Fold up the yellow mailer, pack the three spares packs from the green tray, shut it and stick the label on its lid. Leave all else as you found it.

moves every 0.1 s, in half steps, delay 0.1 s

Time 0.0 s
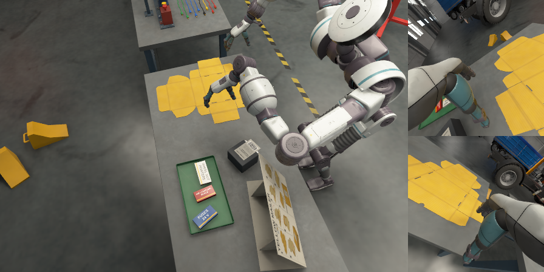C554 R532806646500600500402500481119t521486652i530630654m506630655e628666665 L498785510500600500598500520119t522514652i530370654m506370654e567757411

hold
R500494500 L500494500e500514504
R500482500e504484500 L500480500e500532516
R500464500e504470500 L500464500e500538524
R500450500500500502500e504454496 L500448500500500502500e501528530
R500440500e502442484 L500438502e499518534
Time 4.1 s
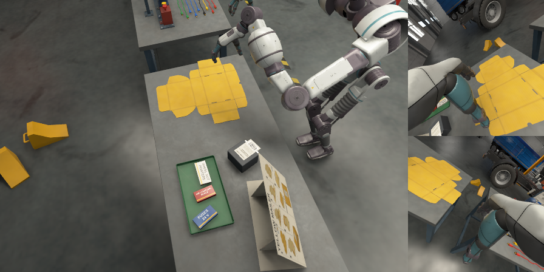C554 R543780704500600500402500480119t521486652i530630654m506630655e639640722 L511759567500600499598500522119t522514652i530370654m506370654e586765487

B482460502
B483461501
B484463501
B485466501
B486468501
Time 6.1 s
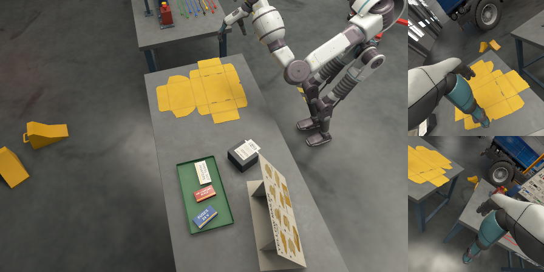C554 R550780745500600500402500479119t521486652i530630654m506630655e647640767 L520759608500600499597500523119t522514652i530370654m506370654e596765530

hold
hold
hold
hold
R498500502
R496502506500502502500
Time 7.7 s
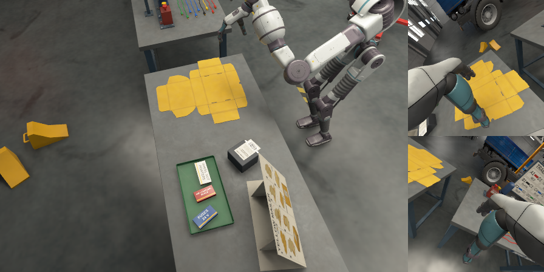C554 R544783751495600498401495486119t521486652i530630654m506630655e651652778 L520759609500600499597500522119t522514652i530370654m506370654e596765531

R472518511498508506500e517572546
R470520511498508504500e511572542
R468520509498508504500e507578542
R466522505498508504500e505580540
R462524501498508504500e499584536
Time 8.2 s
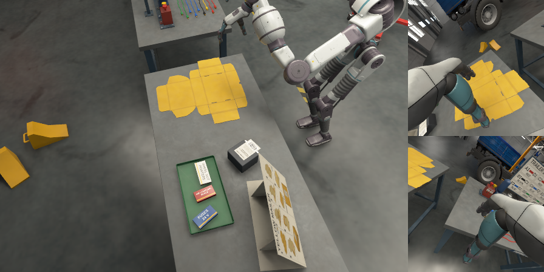C554 R536788754491600496401491493119t521486652i530630654m506630655e653669788 L520759609500600499597500522119t522514652i530370654m506370654e596765531

R460526495496508504500e495590532
R458526491496508504500e493592530
R456526487496508502500e487594526
R456528481496506502500e480596520
R452528475496506502500e474596513
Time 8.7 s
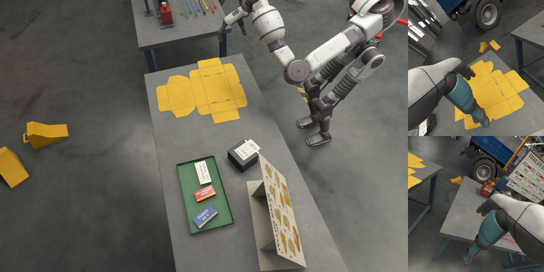C554 R526794753488599494401488500119t521486652i530630654m506630655e652691796 L520758608500600499597500522119t522514652i530370654m506370654e596764531

R451526467496504500500e466596507
R449524461496504500500e464596503
R447522453496502500500
R445520445496502500500
R445518439496502498500
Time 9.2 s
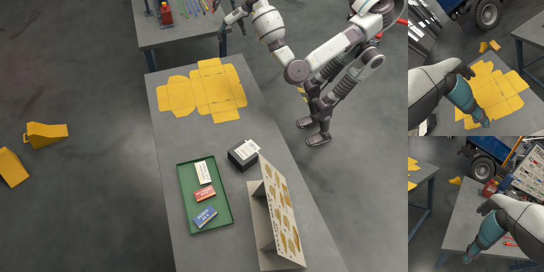C554 R512801742489599489401489504119t521486652i530630654m506630655e640720797 L520759609500600499597500523119t522514652i530370654m506370654e596765531

R445512433496500498500
R445508427496498498500e439574473
R446502421498498498500e433568467
R446498415498498496500e429564461
R450496409498496496500e427562455
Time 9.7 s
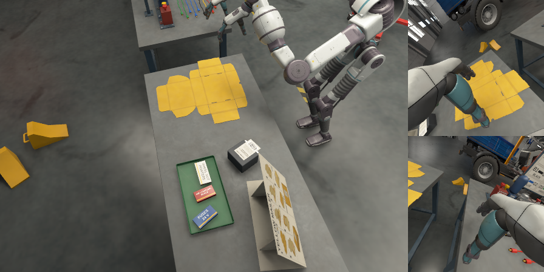C554 R499803726491599486400491504119t521486652i530630654m506630655e628735791 L520759609500600499597500523119t522514652i530370654m506370654e596765531

R450488407498494496500e429550453
R454484403500494496500
R458478401500494498500
R460474399500492498500
R464470401500492498500e429526439
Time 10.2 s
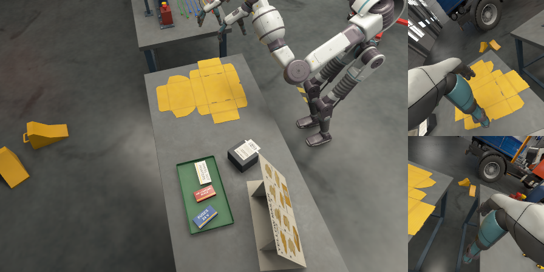C554 R487800702496599485400496499119t521486652i530630654m506630655e609749778 L520759608500600499597500523119t522514652i530370654m506370654e596765531

R468468401502492496500e431516439
R472468403502492496500e433510437
R476470408504490496500
R478472414504490498500
R482478418504492496500
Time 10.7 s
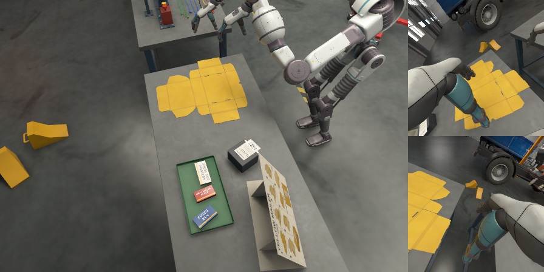C554 R478793678500599486400499492119t521486652i530630654m506630655e591754762 L520759608500600499597500523119t522514652i530370654m506370654e596764531

R485484424506492496500
R487490430508492496500
R489496438508492496500
R491500444508492494500
R493504450508494494500
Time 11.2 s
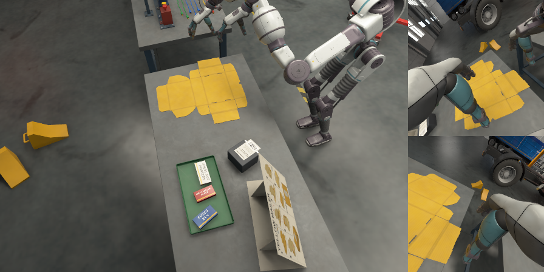C554 R475789659505600492401504485119t521486652i530630654m506630655e579755747 L520759608500600499597500523119t522514652i530370654m506370654e596765531

R495506454508494496500
R497508460508494496500
R499508466506494496500
R499508472506496496500
R498506476506496498500
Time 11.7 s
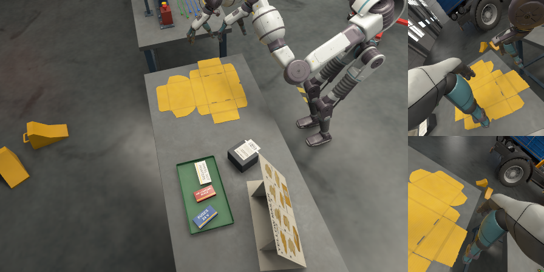C554 R473791649510599499403509480119t521486652i530630654m506630655e572755736 L520759608500600499597500523119t522514652i530370654m506370654e596765531

R498504482504498498500
R498504486502498498500
R500502490502498498500
hold
R500500498
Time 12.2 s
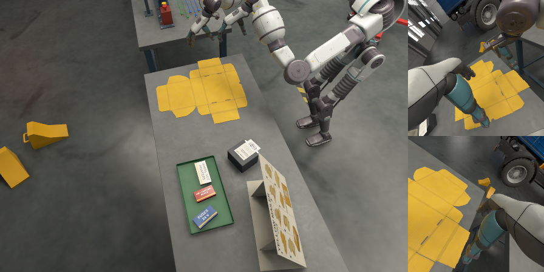C554 R473792644512599502403512478119t521486652i530630654m506630655e570755731 L520759608500600499597500523119t522514652i530370654m506370654e596765531

hold
hold
R504516502t500503501i500497501m500497500 L483526464496520504500
R506532502t500506501i500494501m500493500 L463554427492542508500
R508544500t500509501i500491501m500491500 L454572401492552510500
R508540496t500510500i500490500m500490500 L454568401494554512500
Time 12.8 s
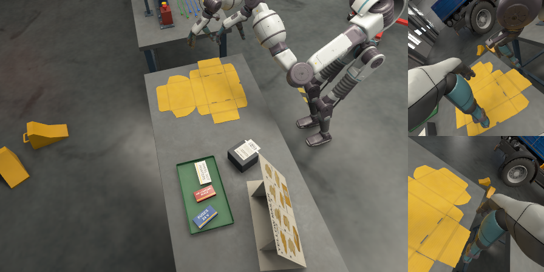C554 R474795645512599503403513478116t521490653i530626655m506627654e570756731 L516764602497600496600503509119t522514652i530370654m506370654e600766523

R510542502t500510500i500490500m500490500 L454568403492554514500
R510544504t500510500i500490500m500489500 L456568405492554514500
R508540504t500510500i500490500m500489500 L456568405492554512500
R506540502t500511500i500490500m500489500 L454568403494554512500
R502538500t500511500i500490500m500489500 L454570401494554512500
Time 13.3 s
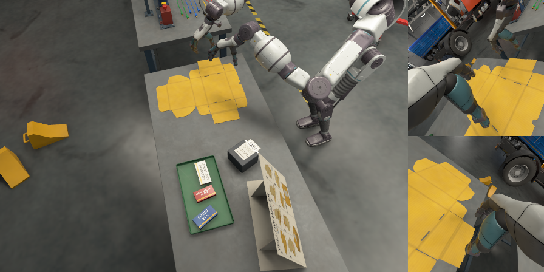C554 R476805645512599503403512478083t522506653i530609655m506610654e573761733 L504780578485599492592511462119t522514652i530370654m506370654e617771504

R494534498t500503500i500499500m500499500e502508498 L454570401492554512500
R490530498t501514499i500492499m500496499 L452570401492552512500
R488528498t500501500i500498500m500497500 L452570403492552512500
R488528498t500501500i500497500 L454568403492552512500
R488528498 L454568407492550512500
